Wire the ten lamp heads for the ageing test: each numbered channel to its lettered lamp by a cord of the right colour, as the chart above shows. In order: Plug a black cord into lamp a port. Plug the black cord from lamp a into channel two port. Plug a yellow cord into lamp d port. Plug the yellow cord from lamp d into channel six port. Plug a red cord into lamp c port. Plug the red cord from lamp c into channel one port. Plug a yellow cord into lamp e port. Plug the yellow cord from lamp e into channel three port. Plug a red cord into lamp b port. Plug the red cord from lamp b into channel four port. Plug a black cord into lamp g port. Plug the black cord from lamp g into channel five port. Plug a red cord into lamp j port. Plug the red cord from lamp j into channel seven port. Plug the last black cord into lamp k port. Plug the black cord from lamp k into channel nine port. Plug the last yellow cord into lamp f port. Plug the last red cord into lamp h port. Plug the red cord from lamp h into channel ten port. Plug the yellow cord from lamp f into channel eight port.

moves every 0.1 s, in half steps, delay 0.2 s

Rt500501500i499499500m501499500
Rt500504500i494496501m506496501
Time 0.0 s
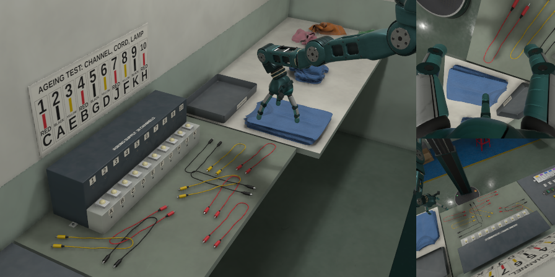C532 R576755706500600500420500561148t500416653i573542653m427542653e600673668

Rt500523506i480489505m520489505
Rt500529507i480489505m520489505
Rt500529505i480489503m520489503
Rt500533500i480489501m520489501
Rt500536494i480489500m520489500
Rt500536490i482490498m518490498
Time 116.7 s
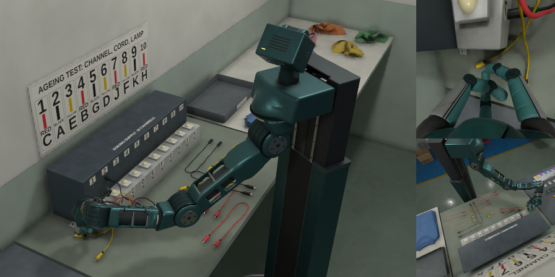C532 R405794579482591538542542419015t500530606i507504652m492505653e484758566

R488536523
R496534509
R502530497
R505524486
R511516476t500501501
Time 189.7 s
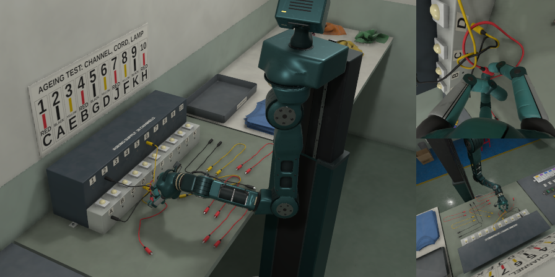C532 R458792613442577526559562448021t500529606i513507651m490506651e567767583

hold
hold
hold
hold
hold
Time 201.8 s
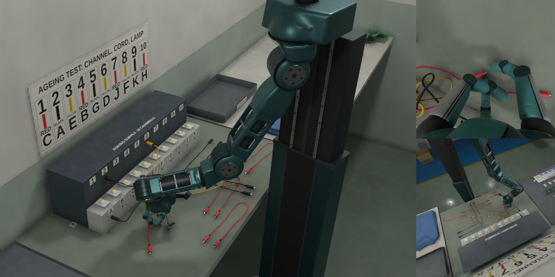C532 R469803596508599515459517410032t500529606i517510651m479512649e519727579

Ri495497501
Ri495497499
Ri496497497
R498500503i498499496
R494478501502500501500i504502498
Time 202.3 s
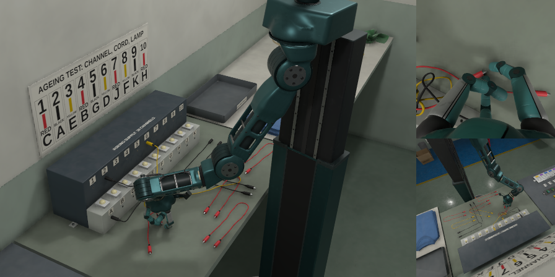C532 R470802596508599515459517410026t500529606i513507653m483510649e519727579

R494456498500500503500i504502500m500500501
R494446491t500501500i503502502m501499502
R495450486m502499502
R496468489m502499502
R496486495i500500501
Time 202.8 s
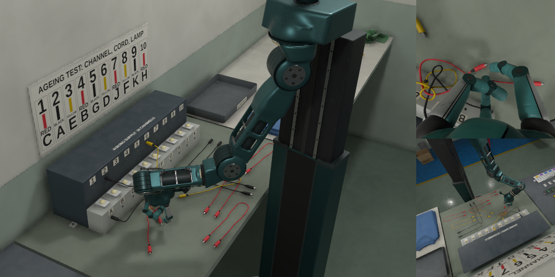C532 R468794595506599515459516410028t500529606i515509651m483510651e521728579

R498496499
hold
hold
hold
R500500500503488500500
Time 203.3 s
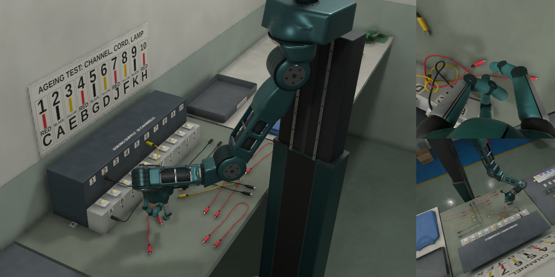C532 R468791594507599515459517410027t500530606i515509652m484509652e521728578

R500502500506476499500
R503504500510464497500
R503504500510458497500
R504504501510454497500
R504506501510454500500
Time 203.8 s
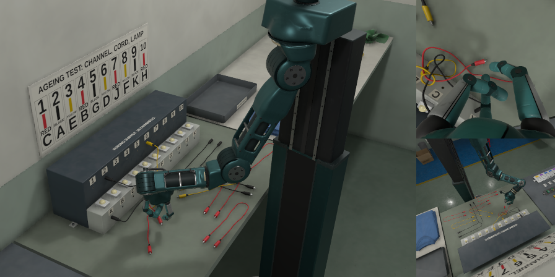C532 R468792594505598521477521405027t500530606i515509652m484509652e524729577

R504506501512454501500
R504506501512454501500
R503504500510454503500
R504506501510454503500
R506506499510454503500
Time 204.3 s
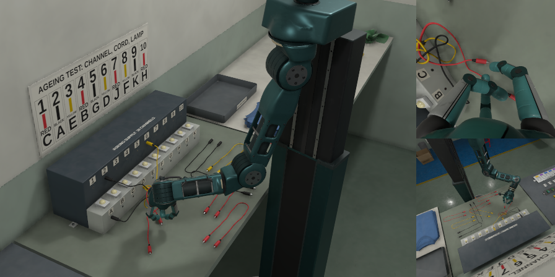C532 R468793594495595530516530406027t500530606i515509652m484509652e536733578

R506506499509454504500
R504504501506462505500
R504502501505472504500
R502502501503484502500
R500502500502492501500
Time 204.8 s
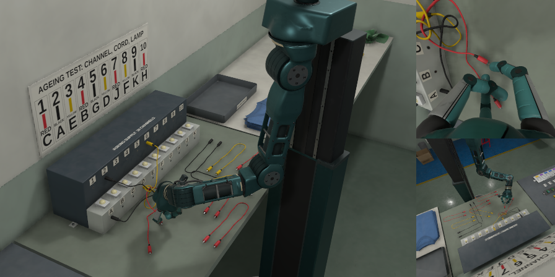C532 R469794595480592532550538422027t500530606i515509652m484509652e552736581

hold
hold
R494510511500496500500
R486520522500492500500
R481528528500490500500
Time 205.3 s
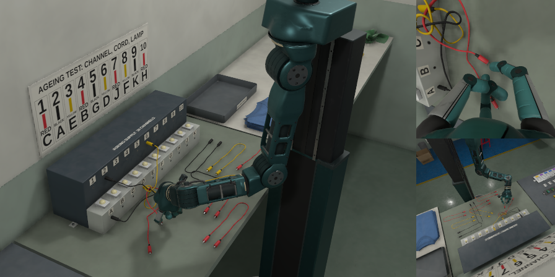C532 R469794595478592532552539424027t500530606i515509652m484509652e553736582

R480532527499492502500
R486532519499494502500
R493526510
R498516503
hold
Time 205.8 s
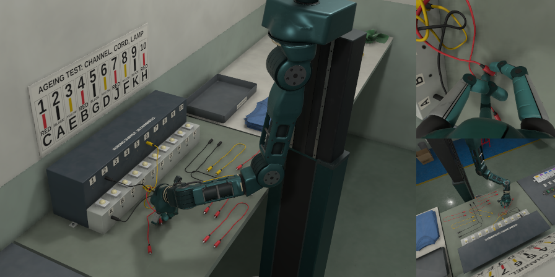C532 R465802601476592530557539428027t500530606i515509652m484509652e551736582

R500506500i502501501m500500501
Ri503502502m499500502
Ri492496500m508495500
Ri483490490m517490490
Rm515491490
